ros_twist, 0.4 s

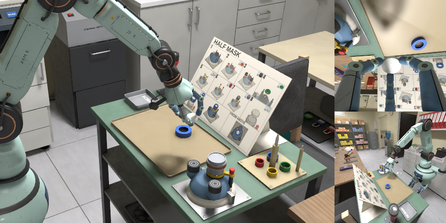R 522 -115 156, 42 -8 -91, 56 81 18, 41, tips 0 -27 146, 27 15 147, -24 14 147. Base. Camera -190 -1086 896, 46 72 -52, 85 -52 3

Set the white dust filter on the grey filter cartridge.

twist: {linear: {x: -0.039, y: -0.222, z: 0.037}, angular: {x: -0.10, y: 0.36, z: 0.15}}
gripper: {position: 0.027}
thumb: {thumb_x: 0.000, thumb_y: 0.000, thumb_z: 0.000}
index: {index_x: 0.000, index_y: 0.000, index_z: 0.000}
middle: {middle_x: 0.000, middle_y: 0.000, middle_z: 0.000}
cmd_vel: {linear: {x: 0.000, y: 0.000}, angular: {z: 0.000}}
